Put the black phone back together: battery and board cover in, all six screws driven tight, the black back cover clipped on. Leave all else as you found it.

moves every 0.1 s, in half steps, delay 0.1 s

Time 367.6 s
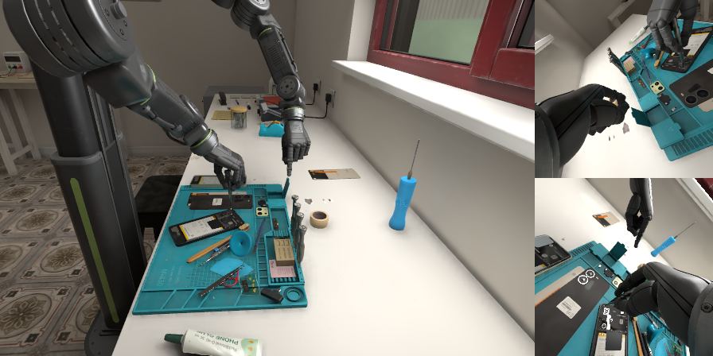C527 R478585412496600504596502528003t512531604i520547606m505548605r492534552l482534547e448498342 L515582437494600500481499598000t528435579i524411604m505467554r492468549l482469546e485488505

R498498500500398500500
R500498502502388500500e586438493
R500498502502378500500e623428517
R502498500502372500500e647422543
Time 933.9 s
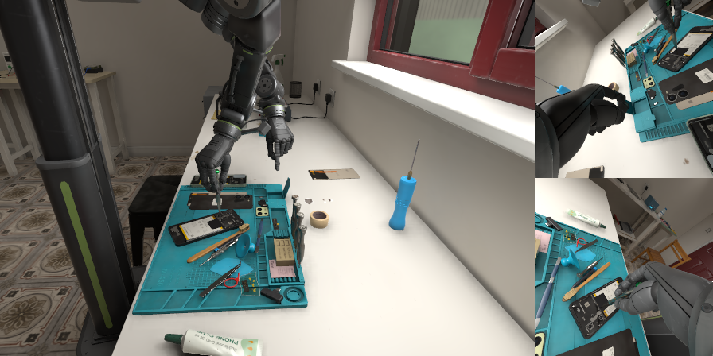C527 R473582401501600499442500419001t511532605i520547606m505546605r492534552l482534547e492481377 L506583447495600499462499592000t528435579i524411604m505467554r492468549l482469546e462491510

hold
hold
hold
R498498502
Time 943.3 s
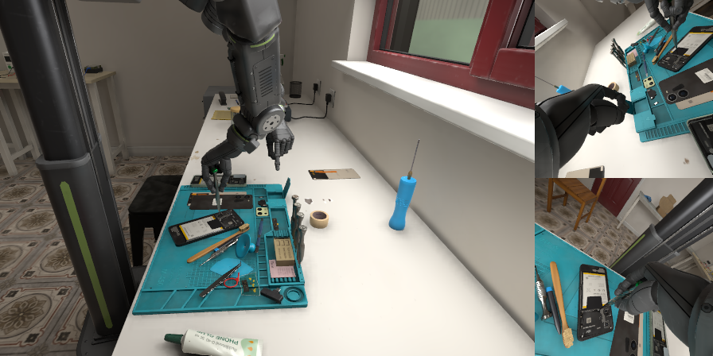C527 R473581400500600499400500497001t511532604i520547606m505545605r492534552l482534547e487478363 L506583447495600499462499592000t528435579i524411604m505467554r492468549l482469546e462491510

R499500506498398500500
R497500504498408500500
R497498504498418500500
R497498504500426498500
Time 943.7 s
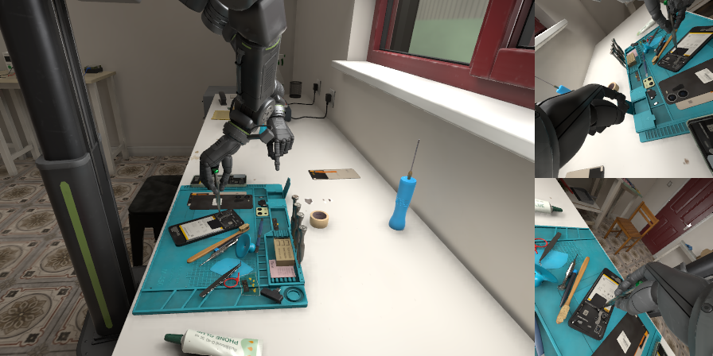C527 R473581401500600498416499446001t511532604i520547606m505545605r492534552l482534547e491479373 L506583447495600499462499592000t528435579i524411604m505467554r492468549l482469546e462491510

R497498504500434498500
R498500502500442500500
R496498501500460500500
R498498502
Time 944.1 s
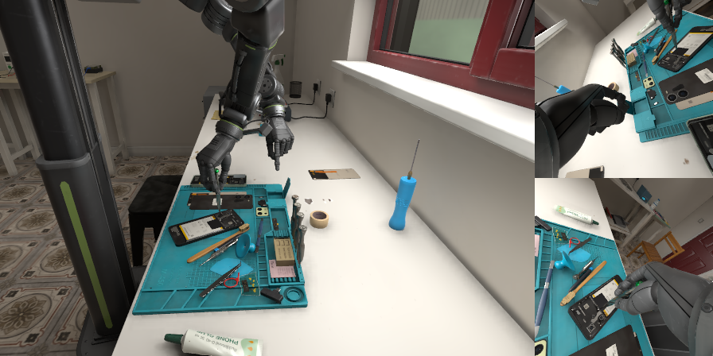C527 R473581401501600499438500421001t511532604i520547606m505545605r492534552l482534547e493480378 L506583447495600499462499592000t528435579i524411604m505467554r492468549l482469546e462491510

hold
hold
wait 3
R498502500
R498506498
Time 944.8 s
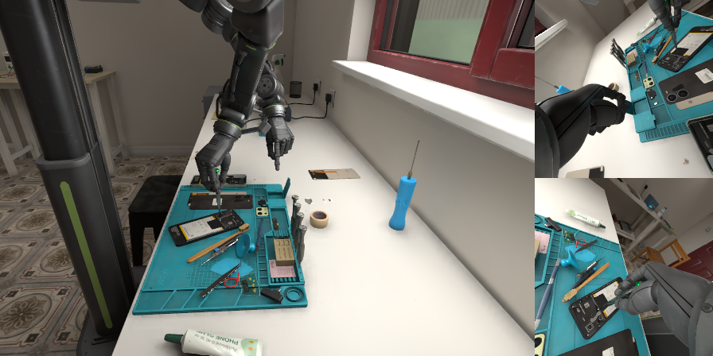C527 R473581401501600499441500419001t511532604i520547606m505545605r492534552l482534547e493480379 L506583447495600499462499592000t528435579i524411604m505467554r492468549l482469546e462491510

hold
R498504500500498500500
R498504500
R496504499
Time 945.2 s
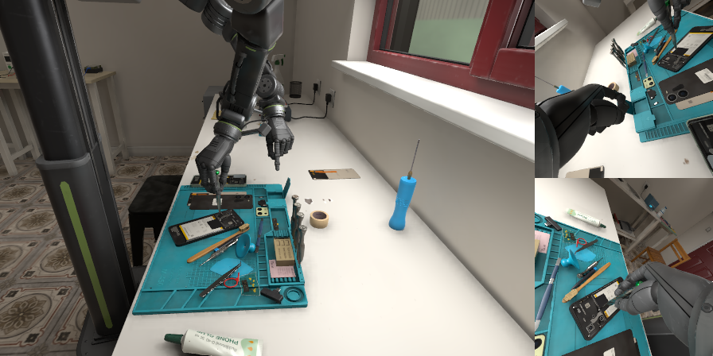C527 R473582401501600499441500419001t511532604i520547606m505545605r492534552l482534547e493480379 L506583447495600499462499592000t528435579i524411604m505467554r492468549l482469546e462491510

R496504501
R498502502
R498500502
hold
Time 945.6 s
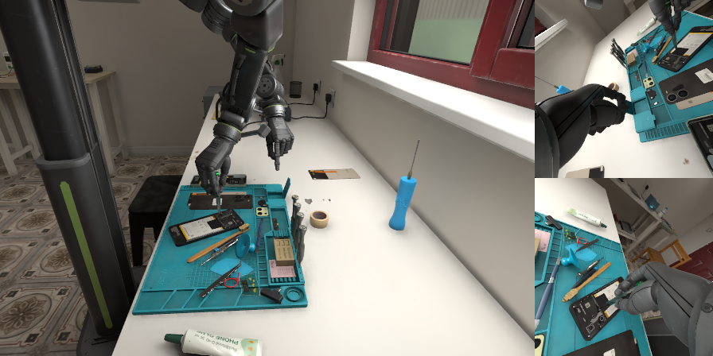C527 R473583400501600499442500419001t511532604i520547606m505545605r492534552l482534547e493481379 L505583447495600499462499592000t528435579i524411604m505467554r492468549l482469546e462491510

hold
hold
hold
R498496500
R498494502
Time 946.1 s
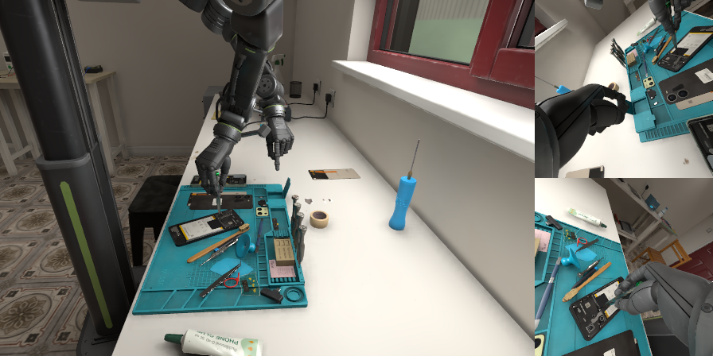C527 R473583400501600499442500419001t511532604i520547606m505545605r492534552l482534547e493481379 L505583447495600499462499592000t528435579i524411604m505467554r492468549l482469546e462491510

hold
R497494504
hold
hold
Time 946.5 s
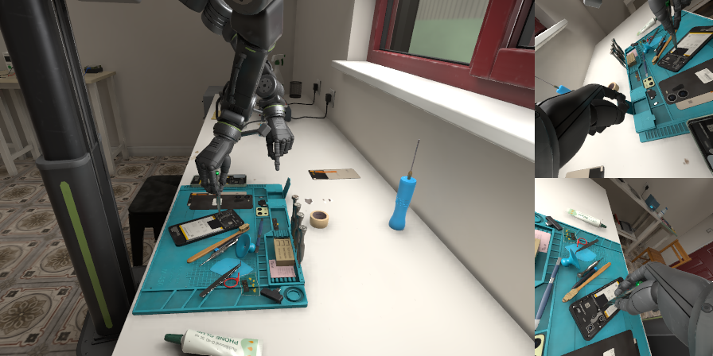C527 R473582401501600499442500419001t511532604i520547606m505545605r492534552l482534547e493480379 L506583447495600499462499592000t528435579i524411604m505467554r492468549l482469546e462491510

hold
hold
hold
hold
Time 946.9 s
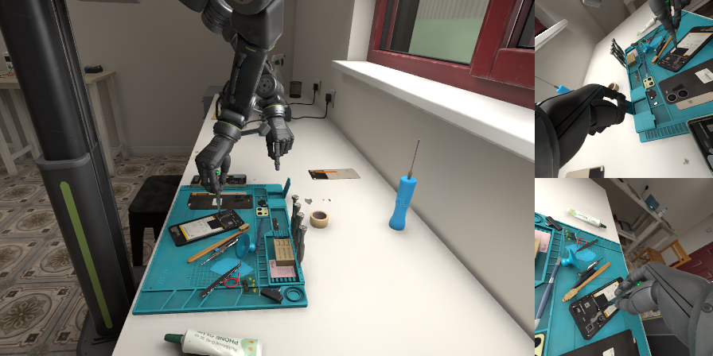C527 R473582401501600499442500419001t511532604i520547606m505545605r492534552l482534547e493480379 L506583447495600499462499592000t528435579i524411604m505467554r492468549l482469546e462491510

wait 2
R498500500
R498502500
R498504500
R498504500
hold
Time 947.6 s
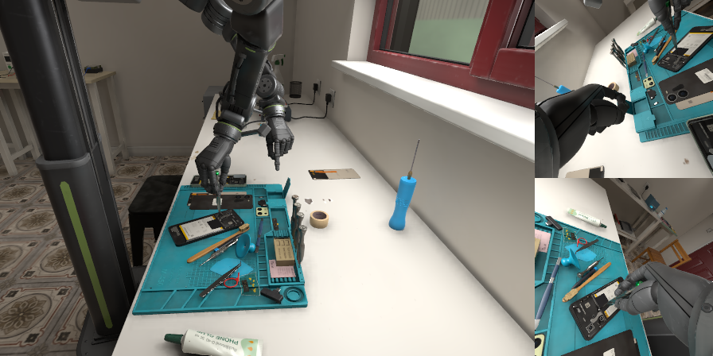C527 R473583400501600499442500419001t511532604i520547606m505545605r492534552l482534547e493480379 L506583447495600499462499592000t528435579i524411604m505467554r492468549l482469546e462491510

hold
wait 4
R498500502
hold
R498502502
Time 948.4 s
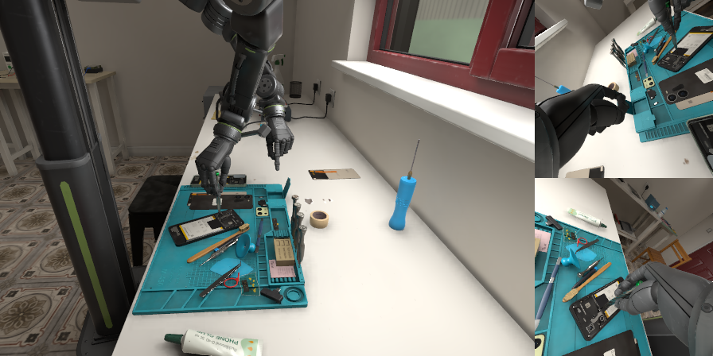C527 R473583400501600499442500419001t511532604i520547606m505545605r492534552l482534547e493481379 L505583447495600499462499592000t528435579i524411604m505467554r492468549l482469546e462491510

R498502502500502500500
R496502501500508500500
R498502502500518500500
R498502502500532500500
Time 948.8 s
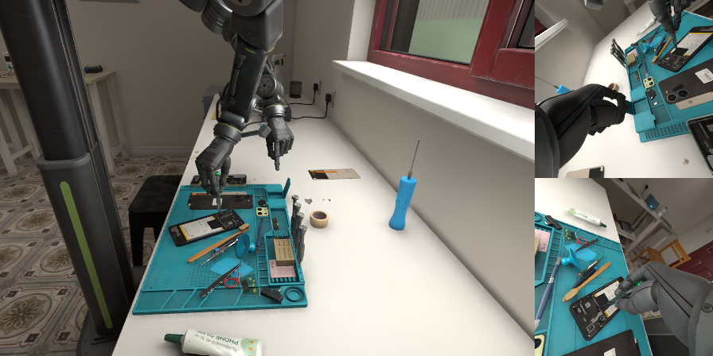C527 R473583401501600499440500420001t511532604i520547606m505545605r492534552l482534547e493481379 L505583447495600499462499592000t528435579i524411604m505467554r492468549l482469546e462491510

R498502502500544500500
R498502500500560500500
R498502502500574500500
R498500500500586500500
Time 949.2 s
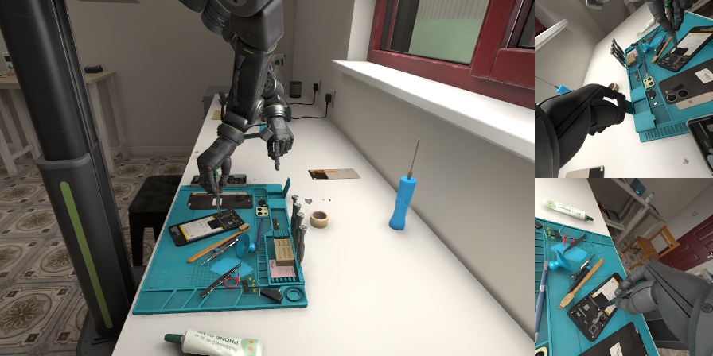C527 R473583401501600498422500437001t511532604i520547605m505545605r492534552l482534547e491481374 L505583447495600499462499592000t528435579i524411604m505467554r492468549l482469546e462491510

R498500502500590500500
R500500502500592500500
R500500502500592500500
R500500502500590500500
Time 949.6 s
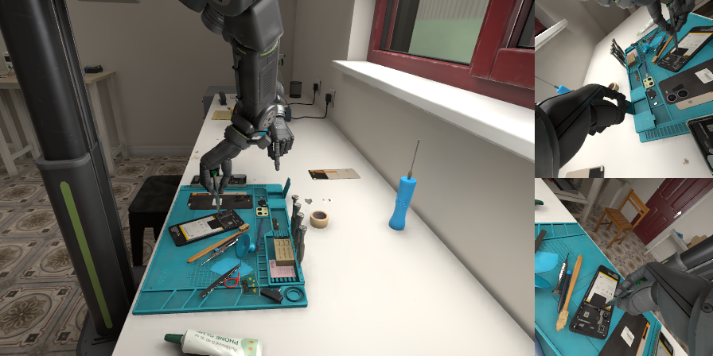C527 R472583401500600498402499481001t511532604i520547605m505545605r492534552l482534547e486481365 L505583447495600499462499592000t528435579i524411604m505467554r492468549l482469546e462491510

R498500502500588500500
R500500502500586498500
R500500500500586498500
R500500500500584500500
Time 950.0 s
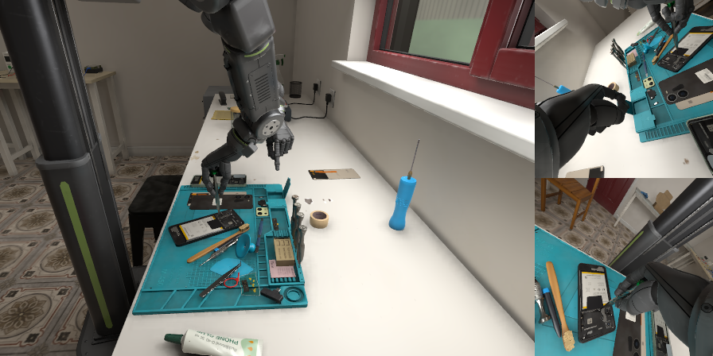C527 R472583401499600498404500529001t511532604i520547605m505545605r492534552l482534547e481480356 L505583447495600499462499592000t528435579i524411604m505467554r492468549l482469546e462491510

R500500500500582500500
R500500502500580500500
R500500502500580500500
R500500502500578500500
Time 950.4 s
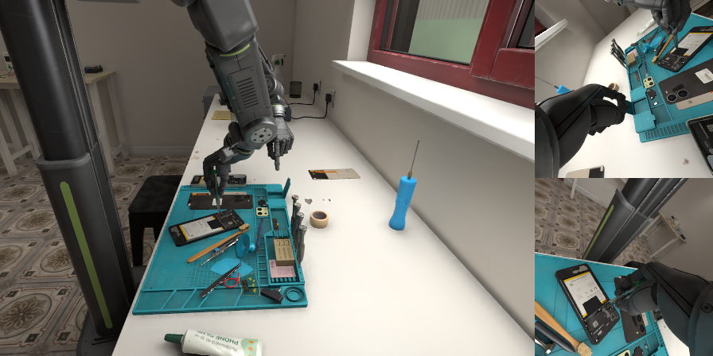C527 R473583401498600499426500567001t511532604i520547605m505545605r492534552l482534547e475479349 L505583447495600499462499592000t528435579i524411604m505467554r492468549l482469546e462491510

R500500500500576498500
R498500500500574498500
R498500500500572498500
R498500502500570500500
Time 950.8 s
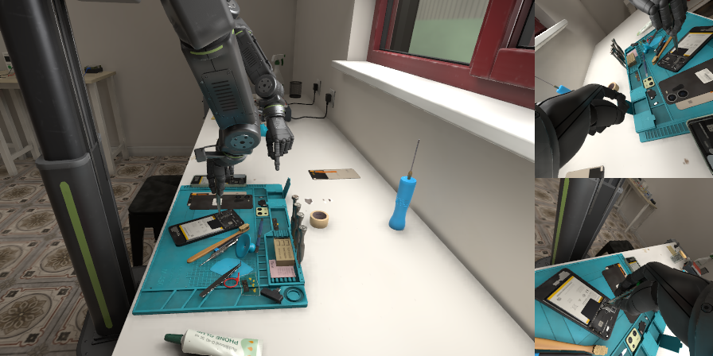C527 R473583401498600499460500592001t511532604i520547605m505545605r492534552l482534547e469477344 L505583447495600499462499592000t528435579i524411604m505467554r492468549l482469546e462491510

R500500500500566500500
R500500500500564500500
R500500500500562500500
R498500500500562500500
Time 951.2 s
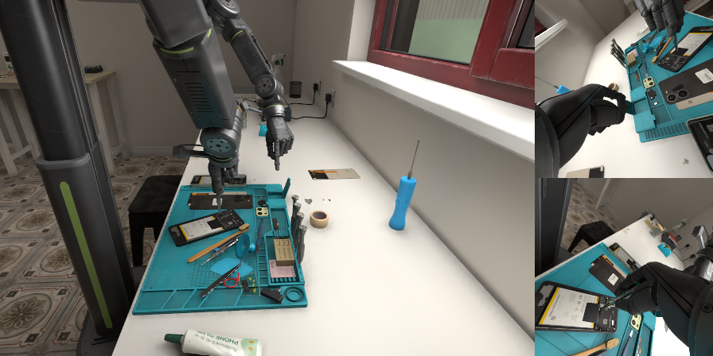C527 R473583401497600500495500600001t511532604i520547605m505545605r492534552l482534547e464477341 L505583447495600499462499592000t528435579i524411604m505467554r492468549l482469546e462491510

R498500500500562498500
R498500502500564498500
R498500500500568498500
R498500500500572500500
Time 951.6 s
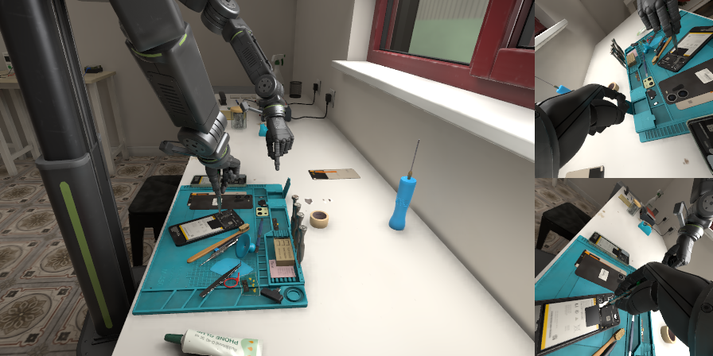C527 R473583401498600501529499596001t511532604i520547605m505545605r492534552l482534547e458478338 L505583447495600499462499592000t528435579i524411604m505467554r492468549l482469546e462491510

R498500500500574500500
R498500500500576500500
R500500502498574500500
R498500500498574500500
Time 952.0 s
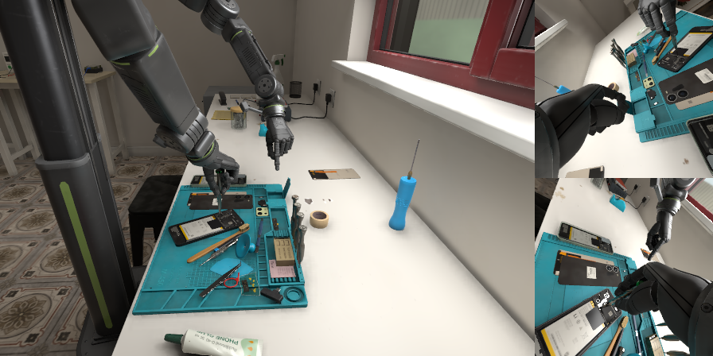C527 R473583401498600502564500577001t511532604i520547605m505545605r492534552l482534547e452481337 L505583447495600499462499592000t528435579i524411604m505467554r492468549l482469546e462491510

R498500500498572500500
R498500500500572498500e486530512
R498502500500572498500
R498500500500568498500
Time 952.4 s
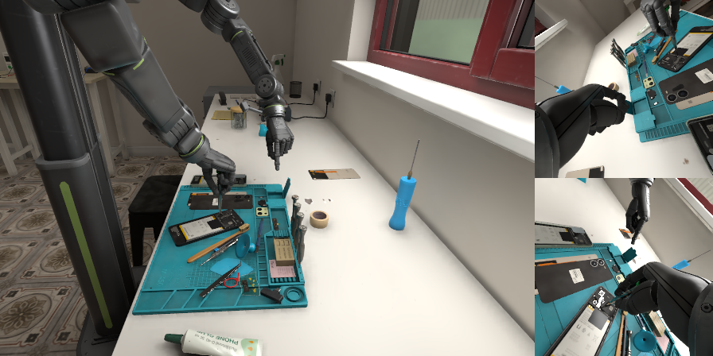C527 R473583401499600502589500546001t511532604i520547605m505545605r492534552l482534547e450485338 L505583447495600499462499592000t528435579i524411604m505467554r492468549l482469546e462491510

R498500502500562500500
R498500502498550500500
R498500500498538500500
hold
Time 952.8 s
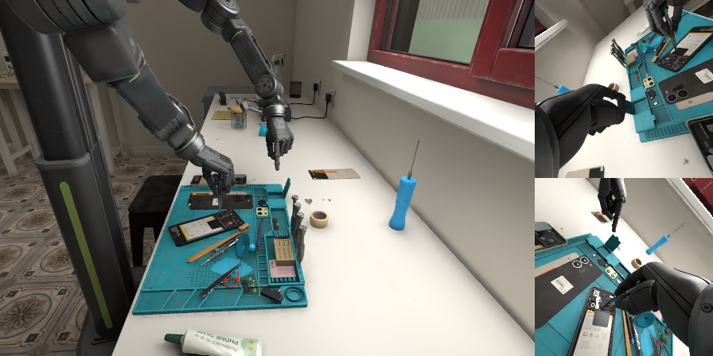C527 R473583401500600502599500515001t511532604i520547605m505545605r492534552l482534547e448490340 L505583447495600499462499592000t528435579i524411604m505467554r492468549l482469546e462491510

hold
R498500502500504500500
hold
hold
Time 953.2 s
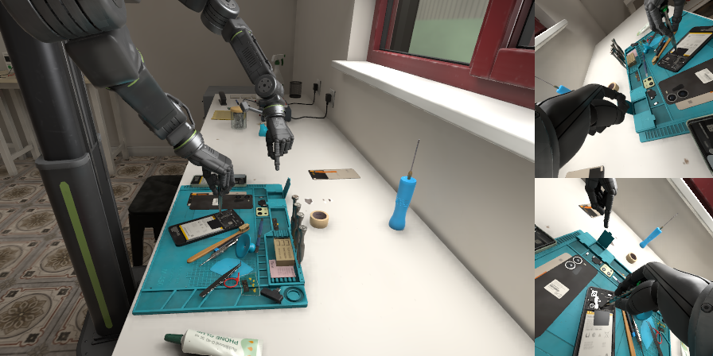C527 R473583401500600502600500508001t511532604i520547605m505545605r492534552l482534547e447491340 L505583447495600499462499592000t528435579i524411604m505467554r492468549l482469546e462491510

R498498502
R498494502
R498488502
R498486502500498500500
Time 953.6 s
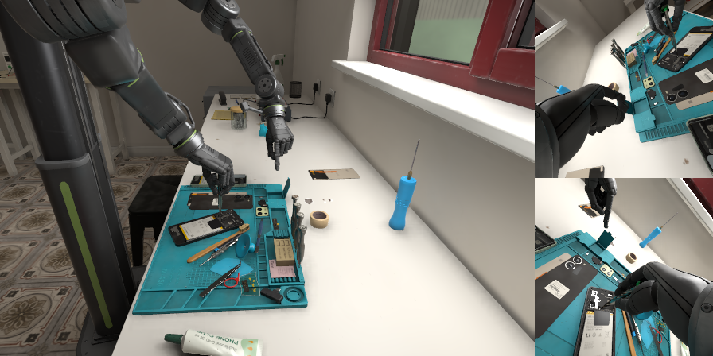C527 R473582401500600502600500508001t511532604i520547606m505545605r492534552l482534547e447490340 L505583447495600499462499592000t528435579i524411604m505467554r492468549l482469546e462491510

R498488502500482500500
R498492502500464500500
R496496501500448498500
R496498499500438498500
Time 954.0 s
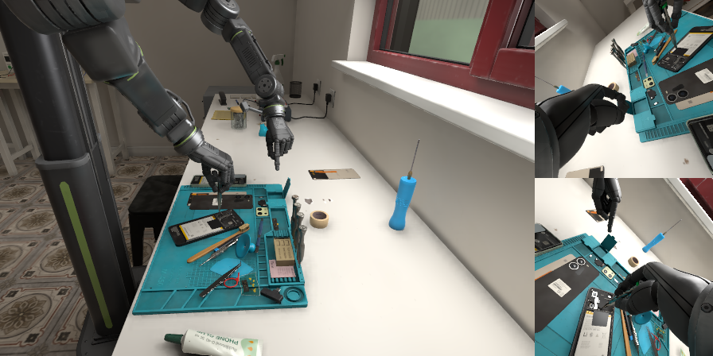C527 R473581401500600502597500523001t511532604i520547606m505545605r492534552l482534547e448487339 L505583447495600499462499592000t528435579i524411604m505467554r492468549l482469546e462491510

R496498499500430500500
R498498500500424500500
R498498502502414500500
R496500499502406500500
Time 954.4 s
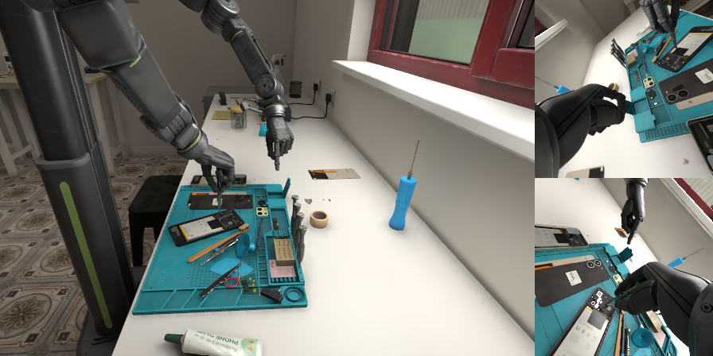C527 R473581401499600502580499560001t511532604i520547606m505545605r492534552l482534547e451482336 L505583447495600499462499592000t528435579i524411604m505467554r492468549l482469546e462491510

R496500499502394500500
R498498500500384500500
R498498502502376500500
R500496502502368500500e597474542
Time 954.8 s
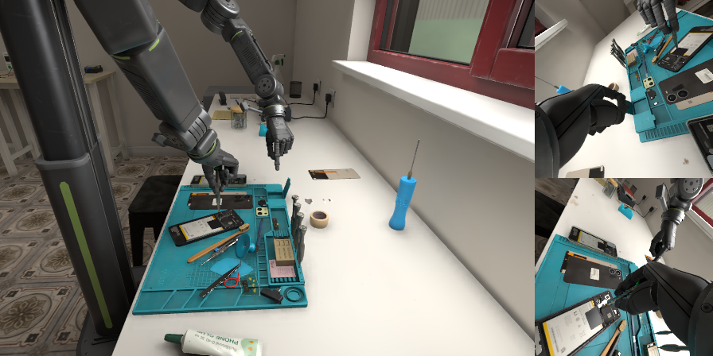C527 R472581401498600501531499595001t511532604i520547606m505545605r492534552l482534547e458477337 L505583447495600499462499592000t528435579i524411604m505467554r492468549l482469546e462491510

R500496500502362500500
R501498496498356502500
R501500494496352501500
R501500494496352501500
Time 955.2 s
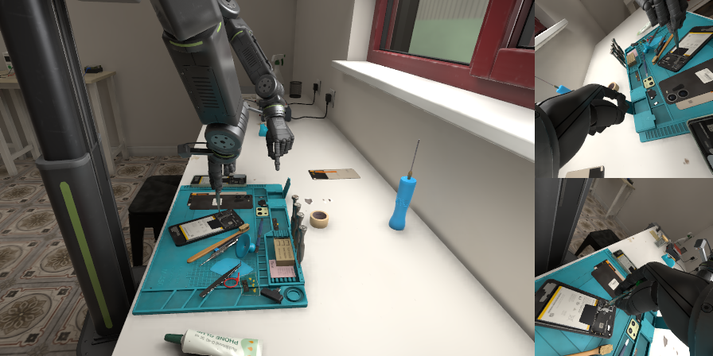C527 R472581402497600501455498589001t511532604i520547606m505545605r492534552l482534547e472475345 L506583447495600499462499592000t528435579i524411604m505467554r492468549l482469546e462491510

R501498496496354501500
R502498498498358502500
R502498500498364500500
R502498502498370500500e548518580
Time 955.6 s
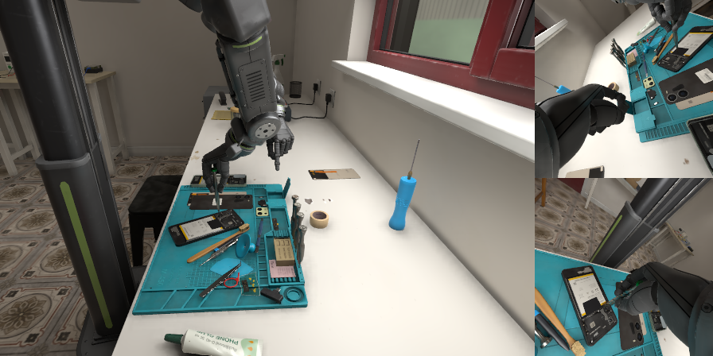C527 R472581401497600498405498531001t511532604i520547606m505545605r492534552l482534547e483477358 L506583447495600499462499592000t528435579i524411604m505467554r492468549l482469546e462491510

R499500504498380500500
R499500504498388500500e525524563
R499500506498398500500
R497498506498408500500
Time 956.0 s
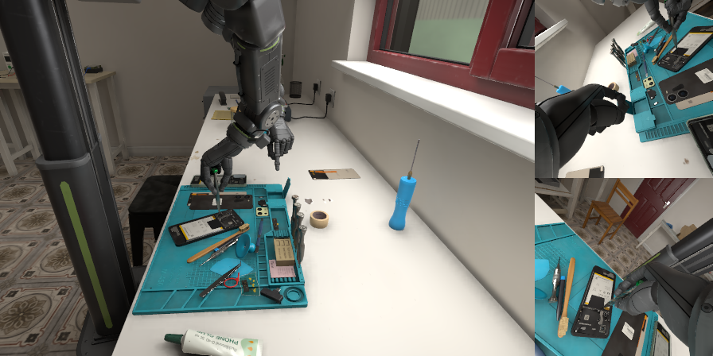C527 R473581401499600497405498468001t511532604i520547606m505545605r492534552l482534547e489480368 L506583447495600499462499592000t528435579i524411604m505467554r492468549l482469546e462491510

R497498506498418500500
R497498504498426500500
R497500504500434498500
R495500503500442500500
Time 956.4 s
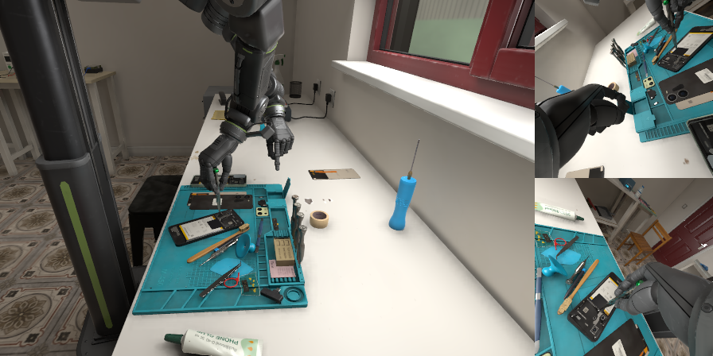C527 R473581401501600496428498431001t511532604i520547606m505545605r492534552l482534547e491481376 L506583447495600499462499592000t528435579i524411604m505467554r492468549l482469546e462491510

R496500501500458500500
R498498502
hold
hold
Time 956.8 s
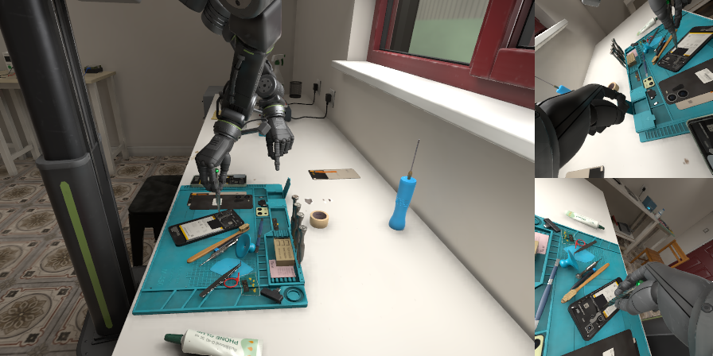C527 R473581401501600497442498419001t511532604i520547606m505545605r492534552l482534547e492481378 L505583447495600499462499592000t528435579i524411604m505467554r492468549l482469546e462491510

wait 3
Re495508495
Re483518479
R496500501e471528465
Re465534462
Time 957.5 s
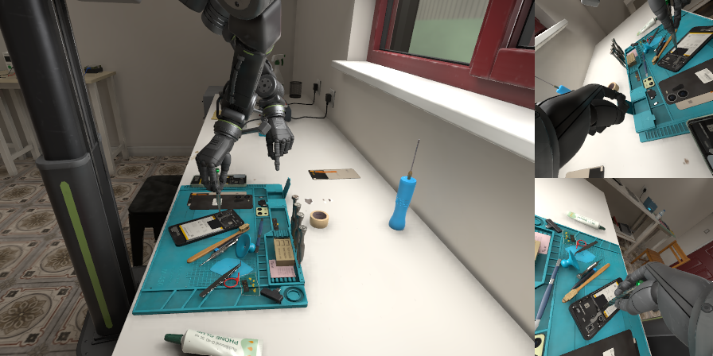C527 R473581401501600496442498419001t511532604i520547606m505545605r492534552l482534547e490483376 L506583447495600499462499592000t528435579i524411604m505467554r492468549l482469546e462491510

Re470528469
R498498500
hold
hold
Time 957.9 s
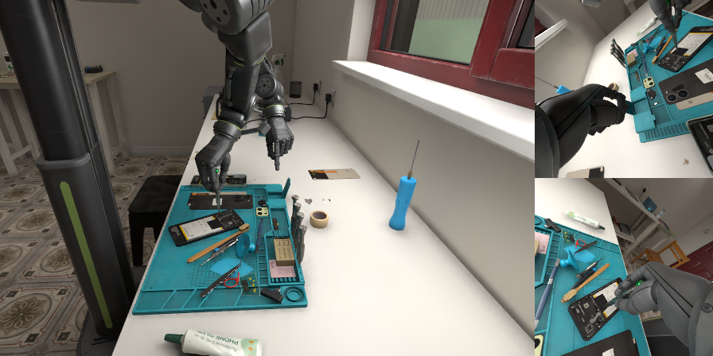C527 R473581401501600497442498419001t511532604i520547606m505545605r492534552l482534547e487487372 L505583446495600499462499592000t528435579i524411604m505467554r492468549l482469546e462491510

hold
R500502502
R500504500e506498511
R500508500e508496515
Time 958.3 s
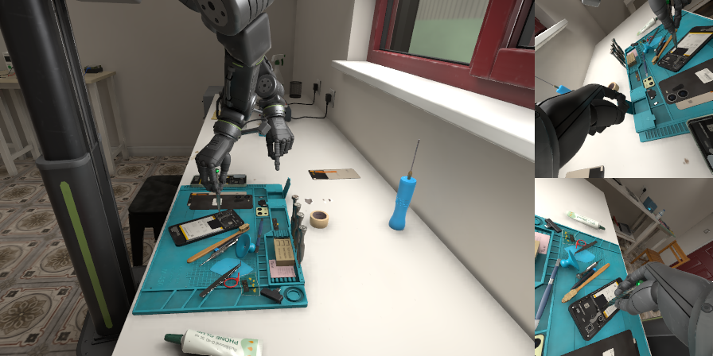C527 R473582401501600497442498419001t511532604i520547606m505545605r492534552l482534547e487487372 L506583447495600499462499592000t528435579i524411604m505467554r492468549l482469546e462491510

R500508500e510494516
hold
hold
hold
